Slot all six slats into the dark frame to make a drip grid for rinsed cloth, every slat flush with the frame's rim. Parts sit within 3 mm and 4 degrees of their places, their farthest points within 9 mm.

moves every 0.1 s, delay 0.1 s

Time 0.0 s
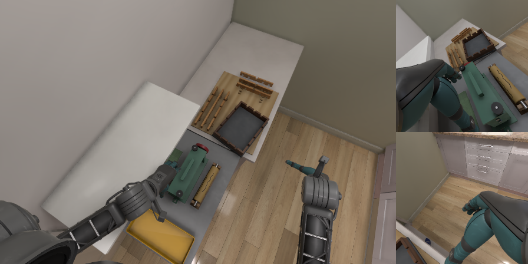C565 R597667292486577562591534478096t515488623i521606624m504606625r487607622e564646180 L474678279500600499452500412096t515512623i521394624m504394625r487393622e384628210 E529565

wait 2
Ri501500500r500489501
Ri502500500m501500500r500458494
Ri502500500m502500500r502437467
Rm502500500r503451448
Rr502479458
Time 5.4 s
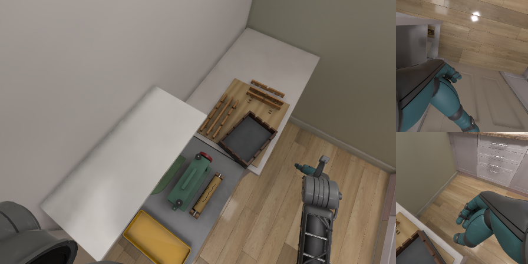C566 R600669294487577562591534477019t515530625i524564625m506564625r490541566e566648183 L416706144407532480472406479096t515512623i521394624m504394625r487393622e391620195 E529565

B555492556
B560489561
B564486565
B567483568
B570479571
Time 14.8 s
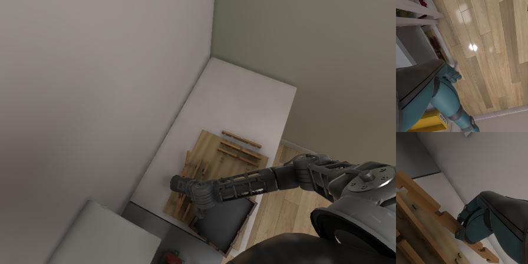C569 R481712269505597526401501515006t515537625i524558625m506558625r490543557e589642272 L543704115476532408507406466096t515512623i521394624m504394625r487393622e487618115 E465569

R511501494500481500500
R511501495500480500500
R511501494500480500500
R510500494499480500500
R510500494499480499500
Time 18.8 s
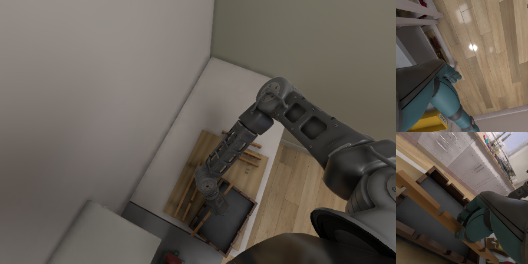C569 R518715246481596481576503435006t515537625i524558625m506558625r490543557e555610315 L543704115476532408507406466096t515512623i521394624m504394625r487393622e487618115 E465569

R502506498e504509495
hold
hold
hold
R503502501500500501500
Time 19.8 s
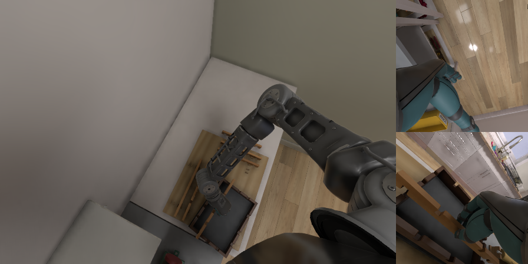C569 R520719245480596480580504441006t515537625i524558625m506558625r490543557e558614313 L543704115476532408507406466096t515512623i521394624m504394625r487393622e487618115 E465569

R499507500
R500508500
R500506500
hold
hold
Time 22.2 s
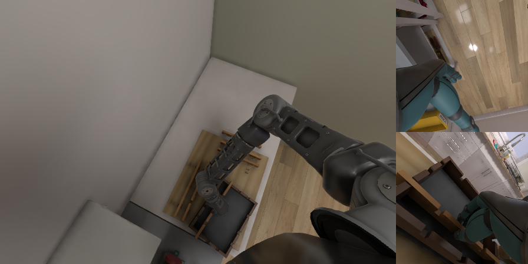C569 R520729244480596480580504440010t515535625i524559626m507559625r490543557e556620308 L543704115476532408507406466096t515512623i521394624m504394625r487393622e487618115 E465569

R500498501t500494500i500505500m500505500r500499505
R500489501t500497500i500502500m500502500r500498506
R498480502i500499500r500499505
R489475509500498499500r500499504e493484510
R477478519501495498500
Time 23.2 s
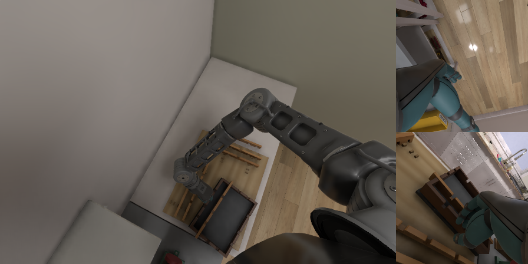C569 R501720260487597481589502454020t515529624i524564625m507564625r490540566e544614309 L543704115475532408507406466096t515512623i521394624m504394625r487393622e487618116 E465569

R490520509e491515484
R499516502501499500500e500513490
hold
hold
hold
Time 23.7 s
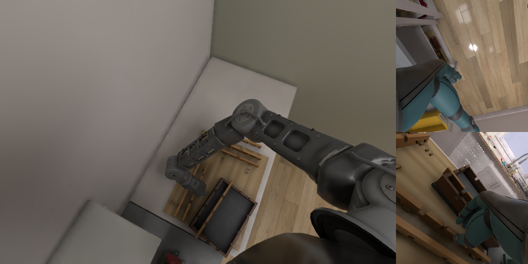C569 R497726264489598481590502457020t515529624i524564625m507564626r490540566e539618304 L543704115476532408507406466096t515512623i521394624m504394625r487393622e487618116 E465569

hold
hold
R501507499
R502513498
R502517498
R501516499t500505500i500495500m500494500
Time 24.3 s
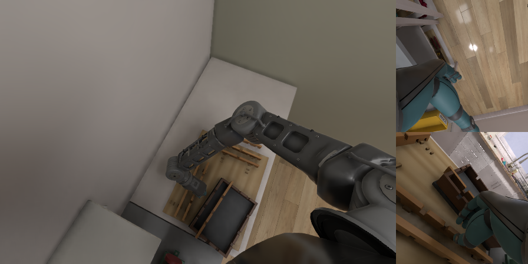C569 R497728264489598482590502457020t515529624i524564625m507564626r490540566e539620302 L543704115476532408507406466096t515512623i521394624m504394625r487393622e487618115 E465569

R501515500
R501513500t500505500i500495500m500494499
R500508500t500505500i500495500m500494499
Rt499500500i500495500m500494500
Rt500499500i500495500m499500500
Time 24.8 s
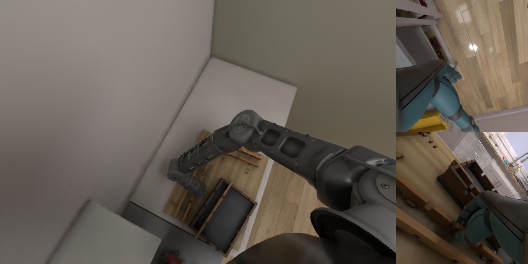C569 R498735264489598482590502457008t515534625i524558625m507557625r490540566e537624298 L543704115476532408507406466096t515512623i521394624m504394625r487393622e487618115 E465569

Rt500506498i499499499m499499499
Rt501512497i499499499m500498498r500500497
Rm500497498
Rt501509498i499497499m500496498r500500497
R500495500i499496499r500500497
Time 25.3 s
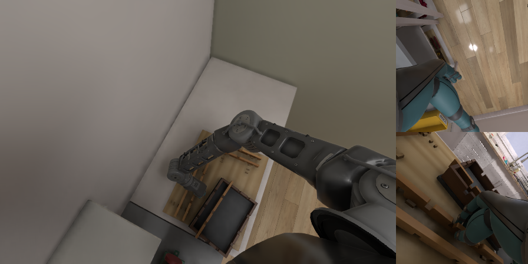C569 R497735264489598482590502457007t515535624i524557626m506557625r490540564e537624298 L543704115476532408507406466096t515512623i521394624m504394625r487393622e487618115 E465569

R500484500
R500470500r500500497e506483520
R500457501e508475526
R502456499499504500500r500501498e513476526
R505463497499511500500e520482522
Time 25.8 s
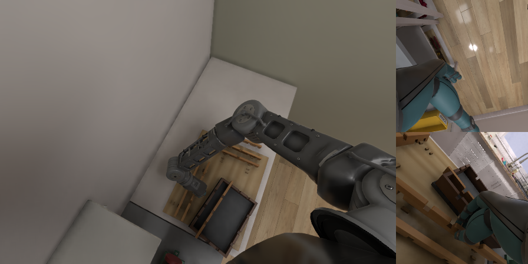C569 R497727264489598482590502457007t515535625i524557626m506557625r490540560e540618305 L543704115476532408507406466096t515512623i521394624m504394625r487393622e487618115 E465569

R509476494499517500500e524489517
R509487493500520500500r500501499
R509496492500520499500
R510500492500520499500
R510501492499521500500
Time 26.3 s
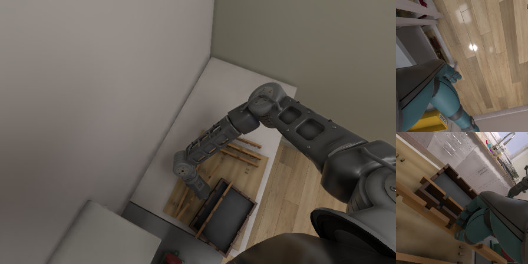C569 R501713261485598485575502434007t515535625i524557626m506557625r490542558e551612313 L543704115476532408507406466096t515512623i521394624m504394625r487393622e487618115 E465569

R510501493500521500500
R510501492500520500500
R509500492500520500500
R510500492500520500500e523498502
R510500493500520500500e523498502
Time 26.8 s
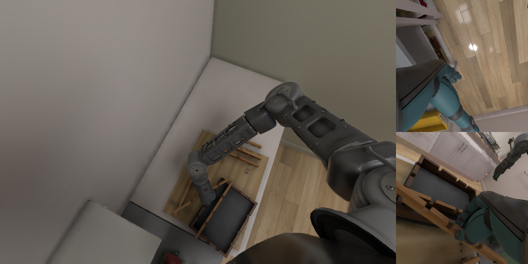C569 R506713257481598491547502412007t515535625i524557626m506556625r490542558e564613314 L543704115476532408507406466096t515512623i521394624m504394625r487393622e487618116 E465569

R509501492500520500500e523499501
R509501492500521500500e524500499
R509500492500520500500e524499498
R510500493500520500500e524499497
R510501493500520501500e523499497
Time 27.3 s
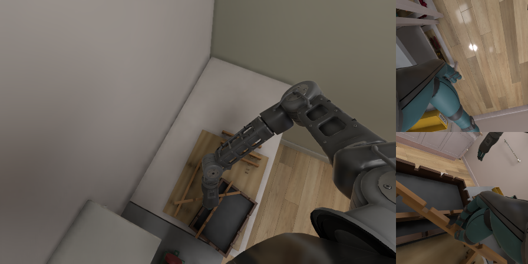C569 R510713254480598498516502401007t515535625i524557626m506556625r490542558e576613314 L543704115476532408507406466096t515512623i521394624m504394625r487393622e487618115 E465569

R509501492500520501500
R509500492500520500500
R509500492500521500500
R510501492500521500500
R510501492500520500500
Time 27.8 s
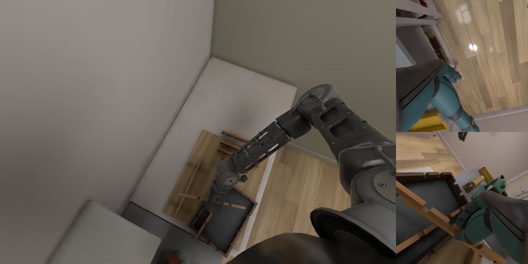C569 R515714250480598506478502403007t515535625i524557626m506556625r490542558e588613311 L543704115476532408507406466096t515512623i521394624m504394625r487393622e487618115 E465569

R509500492500520500500
R509500492500521500500
R509500492500521500500
R509501493500520500500
R509501493500520500500
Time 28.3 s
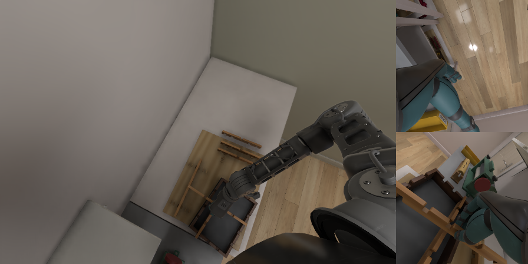C569 R519714246484598512447501415007t515535625i524557626m506556625r490542558e604617299 L543704115476532408507406466096t515512623i521394624m504394625r487393622e487618115 E465569

R509501492500521500500
R510500492500521500500
R509500492500520500500
R509501492501520500500
R508501492501520500500
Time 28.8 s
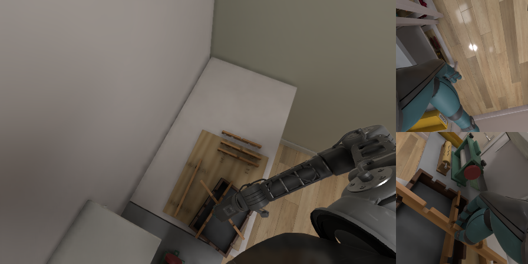C569 R524714243490598516419501442007t515535625i524557626m506556625r490542558e618620282 L543704115476532408507406466096t515512623i521394624m504394625r487393622e487618115 E465569

R509500491500520500500
R509500492500521500500t500508498i499496498
R509500492500521500500
R509500492501520500500
R508500492501520500500
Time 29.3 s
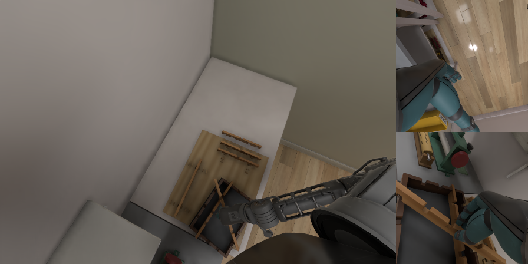C569 R529714239497598518403501474007t515535625i523556625m506556625r490542558e627620261 L543704115476532408507406466096t515512623i521394624m504394625r487393622e487618115 E465569

R509500492501520500500
R509500492500520500500
R509500492500520500500
R508500492500521500500
R509501492501521500500
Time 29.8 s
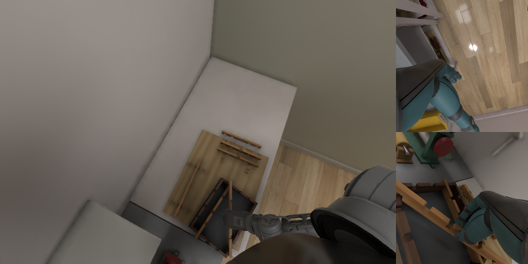C569 R533714235503598519400502509007t515535625i523556625m506556625r490542558e631617237 L543704115476532408507406466096t515512623i521394624m504394625r487393622e487618115 E465569

R509501493501520500500e495492463
R509500493500520500500e496496481
R508500494500520500500e496501492
R507501494500519500500e496502494
R506504494500516500500e495506498
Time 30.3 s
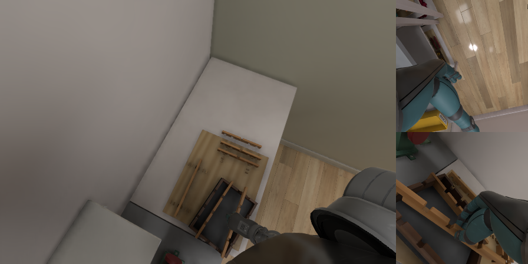C569 R538715232510598516410502544007t515535625i523556625m506556625r490542558e629614222 L543704115476532408507406466096t515512623i521394624m504394625r487393622e487618115 E465569

R504509496500512499500e494509503
R503511498501507499500e494510506
hold
hold
hold
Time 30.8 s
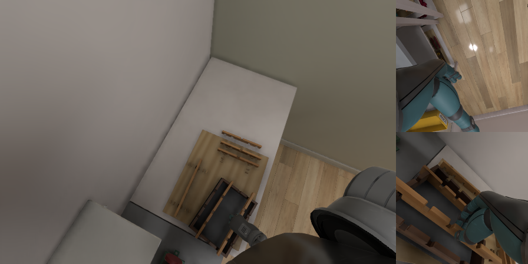C569 R540719230513598515420502560007t515535625i523556625m506557625r490542558e627617222 L543704115475532408507406466096t515512623i521394624m504394625r487393622e487618116 E465569

hold
R497500501499501501500
R494500503
R494500503499501501500
hold
R500502500
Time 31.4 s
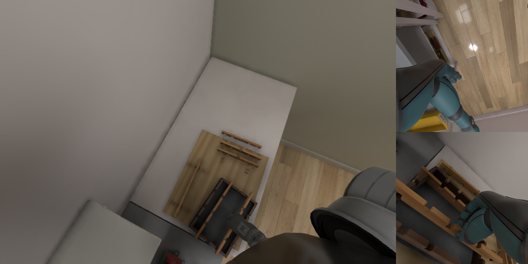C569 R538719230512598513420502561007t515535625i523556625m506557625r490542558e626618222 L543704115476532408507406466096t515512623i521394624m504394625r487393622e487618116 E465569

R500504500
R500507500
R500508500
R500506499
hold
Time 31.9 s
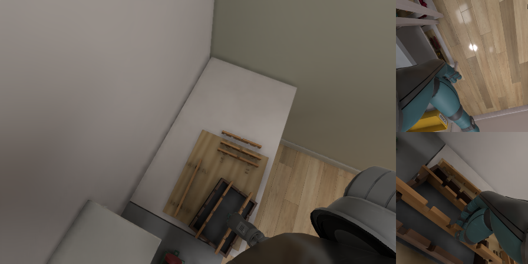C569 R538721230512598513420502561006t515535625i523556625m506557625r490542558e626619222 L543704115476532408507406466096t515512623i521394624m504394625r487393622e487618116 E465569

R500501500
hold
hold
R499501499
R498502497i500497499
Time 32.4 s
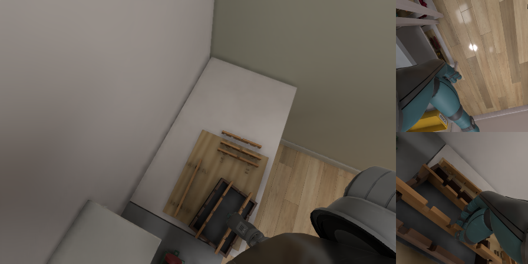C569 R538722230512598513420502561006t515535625i523556625m506557625r490542558e625619222 L543704115476532408507406466096t515512623i521394624m504394625r487393622e487618116 E465569

R497503496
R498504497
R498505498
R499507499
R500509500
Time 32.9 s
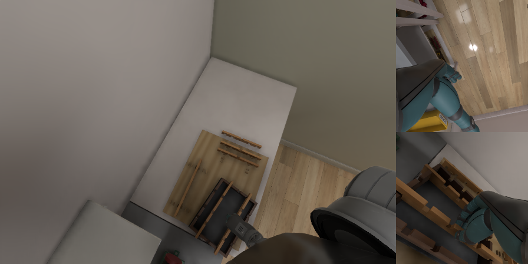C569 R538723229512598513421502561006t514535625i524556625m506556625r490542558e624620221 L543704115476532408507406466096t515512623i521394624m504394625r487393622e487618116 E465569

R500509500
R500509500
R500507500
R500504500
hold
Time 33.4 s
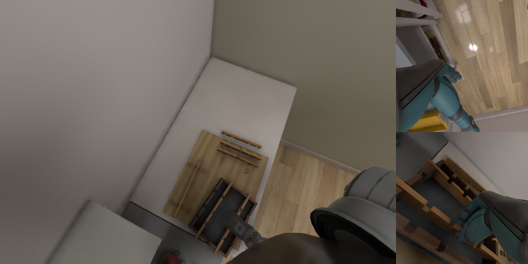C569 R538727229512598513420502561006t514535625i524556625m506556625r490542558e622622221 L543704115476532408507406466096t515512623i521394624m504394625r487393622e487618116 E465569

hold
Rt501504499i500499500m500498499
R500501500t501500500i500500501m500500501
Rt500498500i500502500m500502500
Rt500496500i500504500m500504500
Rt500494499i500508499m500507499r500499502
R500498500t500496500i500506500m500506500r500499505
R500489501t500499500i500503500m500503500r500499506
R501481503500501500500r500499505
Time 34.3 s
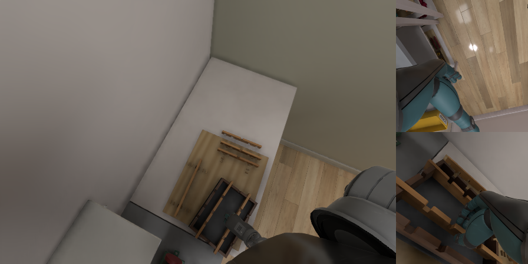C569 R538727229512598513420502561020t514529625i524564625m506564625r490541561e622622221 L543704115476532408507406466096t515512623i521394624m504394625r487393622e487618116 E465569

R503479515499505502500t501501500
R505482528499510505500r500500502
R507489542499514507500
R509496546499517508500
R508499550499518508500
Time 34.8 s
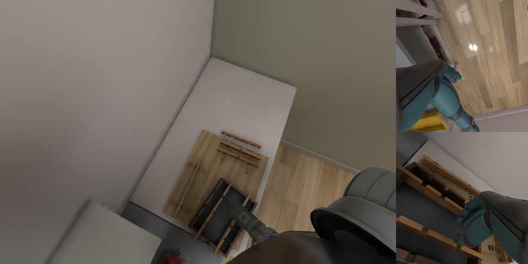C569 R540719242507599510430498572019t515530625i524564625m506564625r490540566e627618224 L543704115476532408507406466096t515512623i521394624m504394625r487393622e487618116 E465569

R509500550499518508500e503501512
R509500550499518508500e503502513
R509500550499518508500
R508500549499517508500
R508501549499517508500
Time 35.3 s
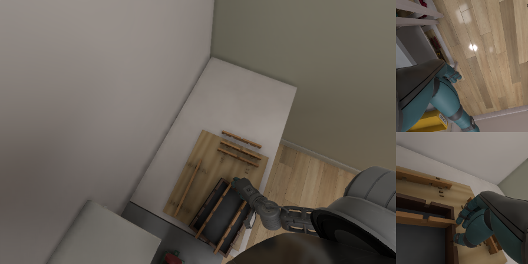C569 R544719267495600507457492590019t515530625i524564625m506564625r490540566e629618230 L543704115476532408507406466096t515512623i521394624m504394625r487393622e487618115 E465569

R509501549499518508500
R509500549499518508500
R509500549499518508500e495508509
R509501549499518508500e494509511
R509500549499518508500e492510511
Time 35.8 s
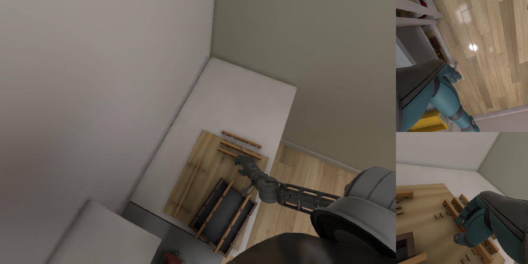C569 R548719292483598508488490599019t515530625i524564625m506564625r490540566e628621233 L543704115476532408507406466096t515512623i521394624m504394625r487393622e487618115 E465569

R509500548499518508500e491511510
R508500549499518508500e489513511
R508501549499518508500e488514512
R508501549499517508500e487514514
R509502547499517508500e486514514
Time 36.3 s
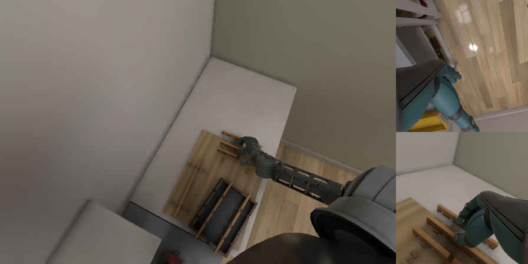C569 R552719317472595513521493598019t515530625i524564625m506564625r490540566e623627239 L543704115476532408507406466096t515512623i521394624m504394625r487393622e487618116 E465569

R508508541499515507500e483515513
R506515533499513505500e481516511
R503521519e481515507
R501522507500503501500e484511502
R500516499e490506499
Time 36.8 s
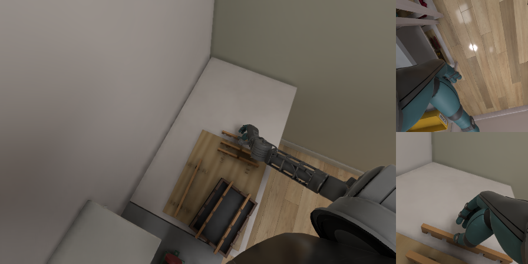C569 R555726333467593517540497591019t515530625i524564625m506564625r490540566e615634245 L543704115476532408507406466096t515512623i521394624m504394625r487393622e487618115 E465569

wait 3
R501500500
hold
hold
R501500501
hold
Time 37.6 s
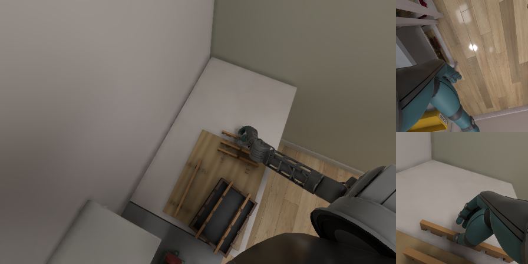C569 R555729333466593518541497591019t515530625i524564625m506564625r490540566e612636245 L543704115476532408507406466096t515512623i521394624m504394625r487393622e487618116 E465569

hold
hold
R499505500501500500500
R499511501
R498515501
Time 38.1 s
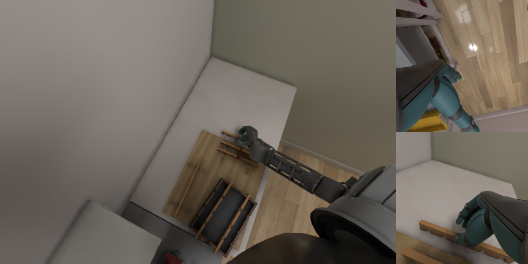C569 R555730334466592518541497591019t515530625i524564625m506564625r490540566e612636245 L543704115476532408507406466096t515512623i521394624m504394625r487393622e487618116 E465569

R499515501t500506500i500496500m500495500
R500513500
R500512499t500506500i500495500m500495500
R500507500t500506499i500495500m500495500
R500503500t500504500i500495500m500495500
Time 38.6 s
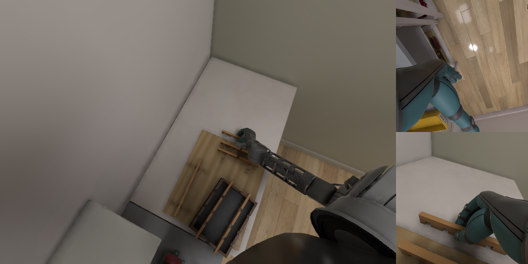C569 R554737334466592518541497591009t515535625i524559625m507559625r490540566e606639245 L543704115476532408507406466096t515512623i521394624m504394625r487393622e487618116 E465569

Rt500503499i499499500m500499500
Rt500508497i499498499m499498498r500500498
Rt500510497r500500497
Ri499496498m500496498r500500497
Rr500500497
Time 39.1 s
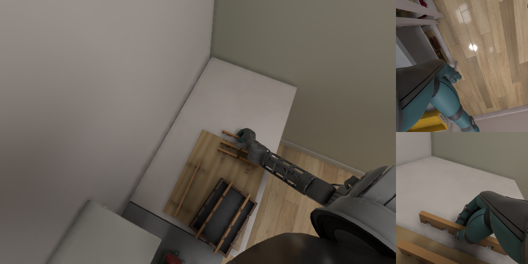C569 R555737334466592519541496591007t515537625i524558626m506558625r490541564e606639245 L543704115476532408507406466096t515512623i521394624m504394625r487393622e487618116 E465569

R500495500r500500497
R500486500
R500473501r500501497e519489502
R500460501e526483503
R498454496e528481499
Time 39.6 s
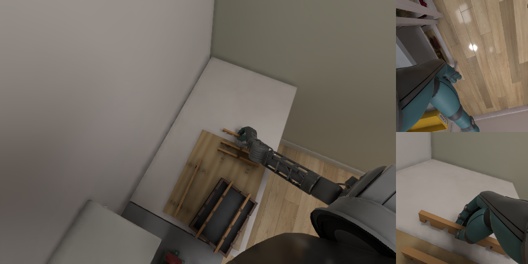C569 R555729334467592519541496591007t515537625i523558625m507558625r490541559e610637245 L543704115476532408507406466096t515512623i521394624m504394625r487393622e487618116 E465569

R496453488500501500500i500496499m499495498r500501499e524482491
R493465473500502500500e516487480
R490482458500503500500e504493468
R487497448500504500500e495498459
R486501445500504500500e490499457
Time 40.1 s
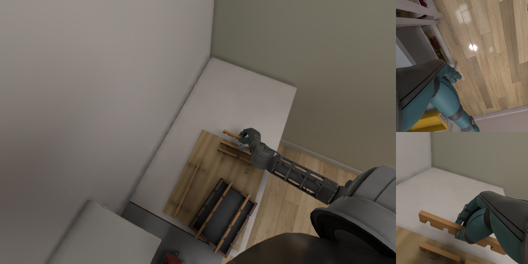C569 R552713324467592519543496590006t515537625i524558625m506558625r490542558e619630238 L543704115476532408507406466096t515512623i521394624m504394625r487393622e487618115 E465569

R486502445500504500500e489497457
R487502445500504500500e488495459
R487502445500504500500e487493460
R487502445500504500500e487491462
R486502445500504500500e492491473
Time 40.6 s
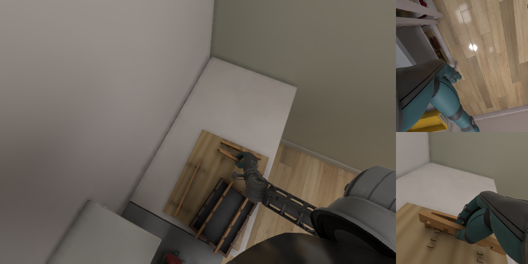C569 R545713294469593522550496586006t515537625i524558625m506558625r490542558e614628216 L543704115475532408507406466096t515512623i521394624m504394625r487393622e487618116 E465569

R486502445500504500500e497492483
R487501446500504500500e500494490
R487501446500504500500e500496494
R487502447500504500500e500500499
R488502450500504500500e496501498
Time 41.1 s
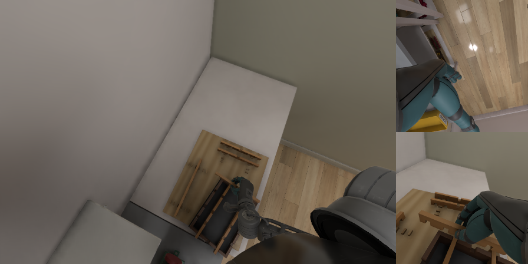C569 R538714266471592524557496582006t515537625i524558625m506558625r490542558e611624207 L543704115476532408507406466096t515512623i521394624m504394625r487393622e487618115 E465569

R490505459500503500500e495504502
R493510472499502500500e494507505
R497512487
hold
R500502499
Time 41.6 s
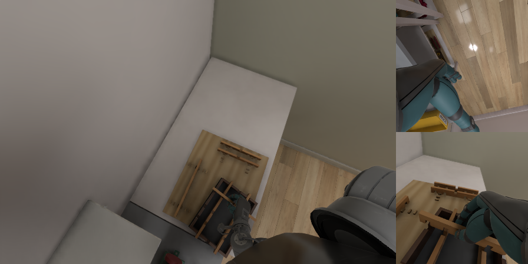C569 R534718251472593525560496580006t515537625i524558625m506558625r490542558e609627208 L543704115476532408507406466096t515512623i521394624m504394625r487393622e487618116 E465569

hold
hold
R500500500
hold
R499500499
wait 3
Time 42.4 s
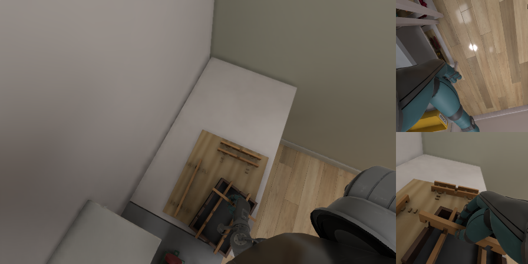C569 R534718251472593525560497580006t515537625i524558625m506558625r490542558e609627208 L543704115476532408507406466096t515512623i521394624m504394625r487393622e487618116 E465569

R501502501498500500500
R501503502497500501500
R501505502
R501507501499500500500
R500510500
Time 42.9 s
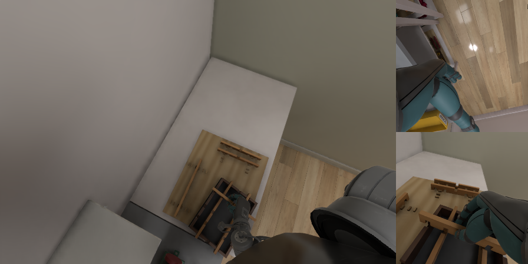C569 R534719251471593523560499580006t515537625i524558625m506558625r490542558e609627209 L543704115476532408507406466096t515512623i521394624m504394625r487393622e487618115 E465569

R500510500
hold
R501502500
hold
hold
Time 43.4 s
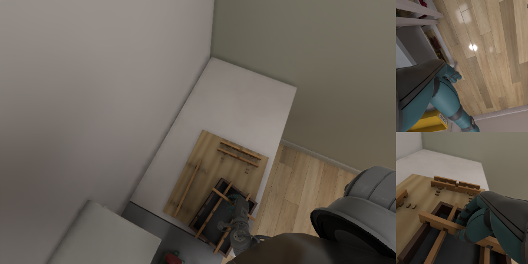C569 R534722251471593522560499580006t515537625i524558625m506558625r490542558e608628209 L543704115476532408507406466096t515512623i521394624m504394625r487393622e487618116 E465569

R499501501
R498502502
R498504502
R498504502
R499506501
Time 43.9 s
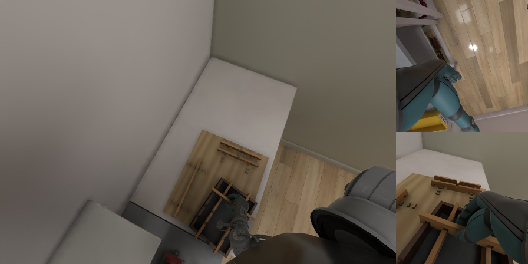C569 R534723251471593522560499580006t515537625i524558625m506558625r490542558e607629209 L543704115476532408507406466096t515512623i521394624m504394625r487393622e487618116 E465569

R500507501
R500509500e498505507
R500509500e499506510
R501509500
R501507500
